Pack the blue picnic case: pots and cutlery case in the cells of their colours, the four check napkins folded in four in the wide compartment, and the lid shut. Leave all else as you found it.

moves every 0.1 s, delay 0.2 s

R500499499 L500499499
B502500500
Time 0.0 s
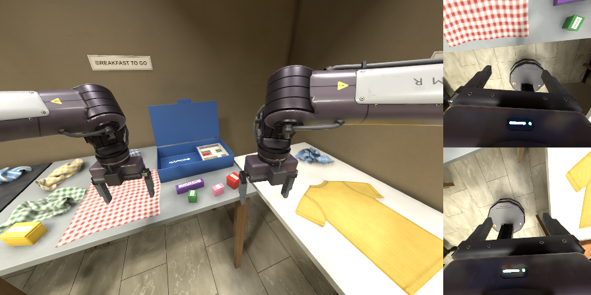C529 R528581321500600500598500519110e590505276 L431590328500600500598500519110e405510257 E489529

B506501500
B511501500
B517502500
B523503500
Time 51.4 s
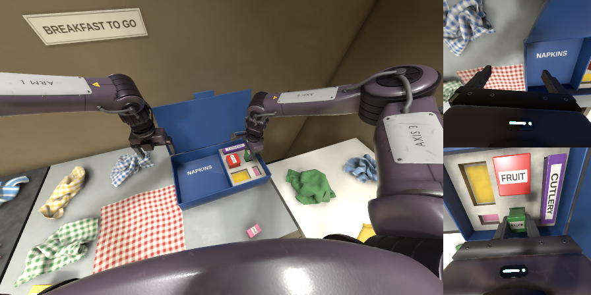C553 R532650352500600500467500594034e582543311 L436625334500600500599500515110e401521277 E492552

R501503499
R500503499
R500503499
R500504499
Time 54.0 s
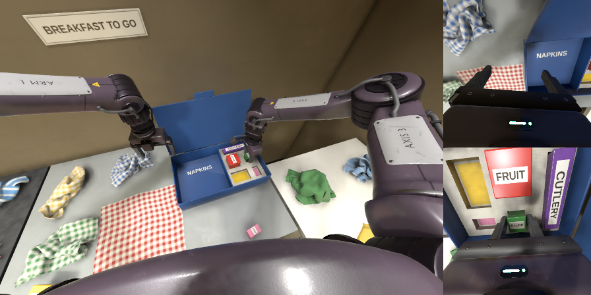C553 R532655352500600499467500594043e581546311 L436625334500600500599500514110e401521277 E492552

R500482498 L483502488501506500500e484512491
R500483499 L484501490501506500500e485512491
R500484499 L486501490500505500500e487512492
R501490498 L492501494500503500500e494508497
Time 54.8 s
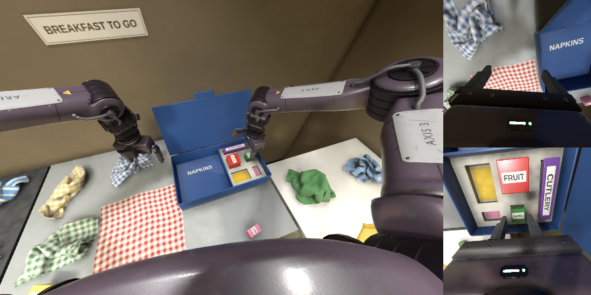C553 R532644352500600500467500594043e584539310 L426627328500600500600500501110e389528269 E492552

R500499499
L500499498
L500498498
hold
hold
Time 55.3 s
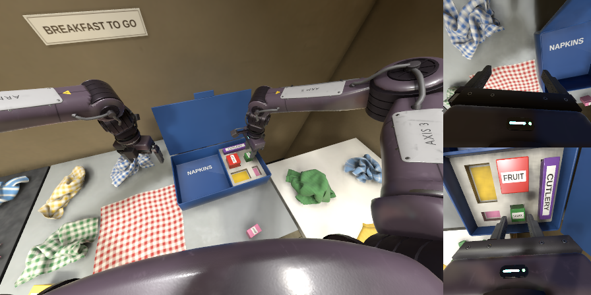C553 R532644352500600500467500594043e584539310 L426627327500600500600500501110e389528269 E492552

hold
R500498487500506500527 L483502487500506500465e489507489
R500497474500511500500 L466505476500512500500e476514474
R499495469500512500500 L459506471500513500500
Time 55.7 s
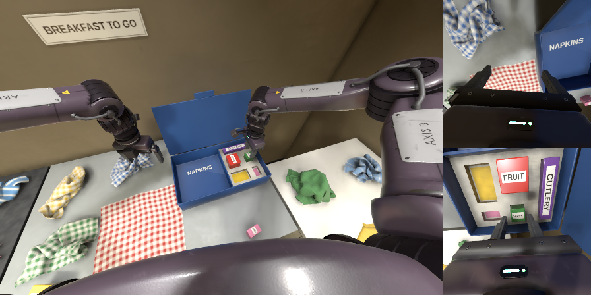C553 R532644351500600500468500595043e583539310 L425627327500600500600500499110e389528268 E492552

R499495469500512500500 L459506472500513500500
R500497470500513500500 L461506474500513500500
R501498471500513500500 L462506475500514501500
R501497471500512500500 L461505474499514501500e486517467
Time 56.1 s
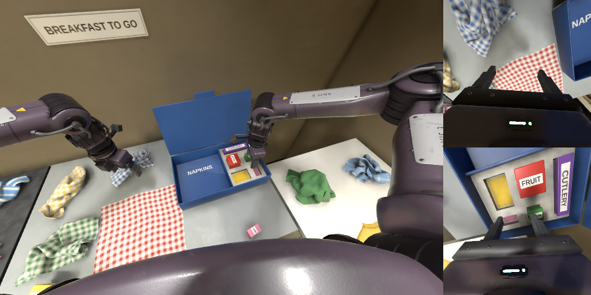C552 R532643339500600501487499599068e590539307 L407630315501600501598499479085e378534254 E492552

R500496471499512500500 L461505473499513501500
R500496471499512500500 L461506473500513500500
R500497470500512500500e506499496 L461506474500514500500
R501497471500512500500 L461506474500514501500
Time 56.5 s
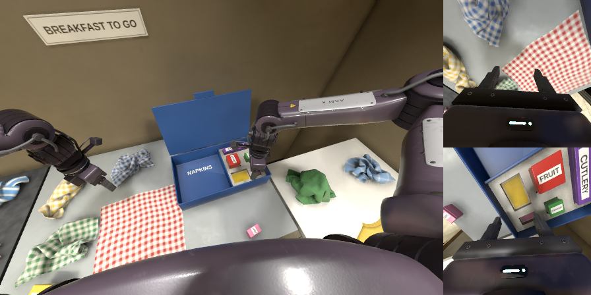C553 R532642326500600500506500600070e595540304 L389633303500600500591500459075e371541237 E492552

R501497471500512500500 L462505474500513501500
R500497471500512500500 L465505472500513501500
R500498471499513500500 L470504471500514501500e501515474
R500499472499514500500e500500500 L479504467500515500500e503508473
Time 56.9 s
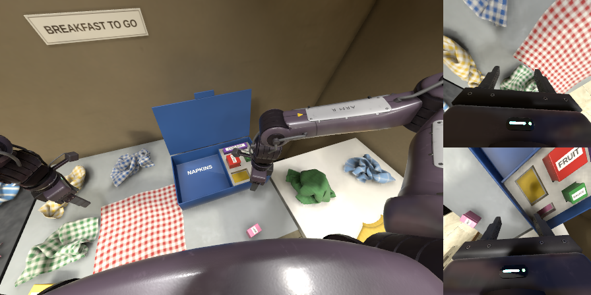C552 R532640313500600501525499597070e598540303 L372636292500600500581500441075e370550222 E492552

R500501473500514500500e499503501 L487503464500516500500e504502470
R500503474500515500500e498505502 L492502458499518501500e507501465
R499502474500515500500 L496500457500518501500e510499463
R499502473500515500500 L499501460500517500500e511494466
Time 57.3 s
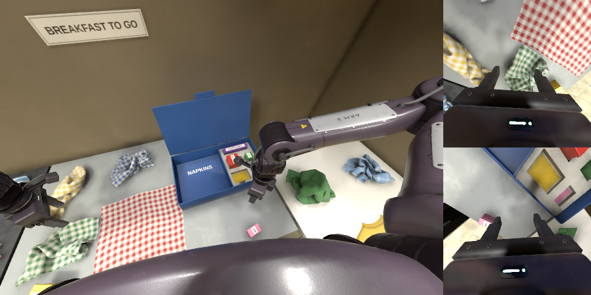C552 R532640301500600500545499589070e599541302 L363638277501600500565499424075e372555208 E492552

R499503473500515500500 L499503460500517500500e512489468
R499504475500515500500 L499503461500517500500e515486469
R499504476500515501500 L500503461500516500500e515480474
R499506478500513501500 L501504463500515500500e515477478
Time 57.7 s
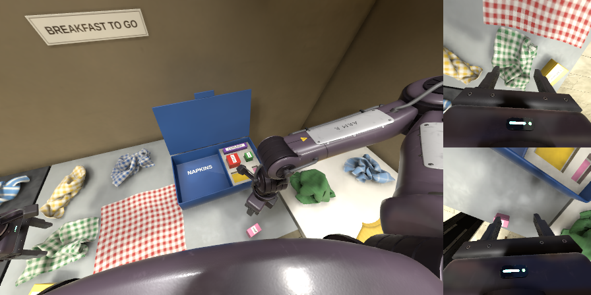C552 R531642290501600501565499576070e597543305 L362639259500600500542500409075e377553192 E492552

R500509480499511500500e493519505 L503505464500515500500e515476481
R500510480499510500500e500542499 L505505465500514500500
R500510482500510500500e506557493 L506505466500514500500
R502512482500511500500e503549491 L506507465500514500500
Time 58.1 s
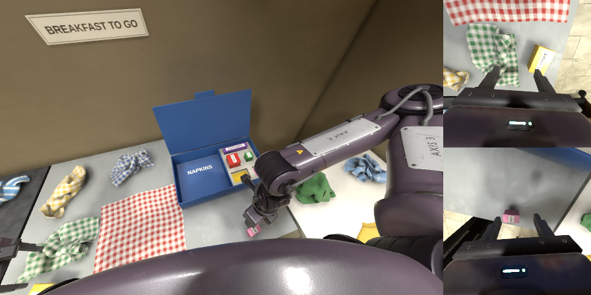C552 R531645281500600500578500562070e594549307 L363641243500600499520499402075e385543181 E492552

R502511484501510500500e497527497 L505506468500513500500
R500506490501506500500e494511501 L503504480500508500500
hold
R501500500
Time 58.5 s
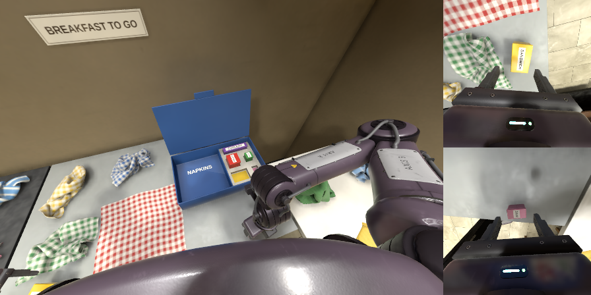C552 R530650274500600501587499549070e594568305 L364644229500600499500499400075e393539173 E492552

hold
L502498499
hold
R501502499 L502503498
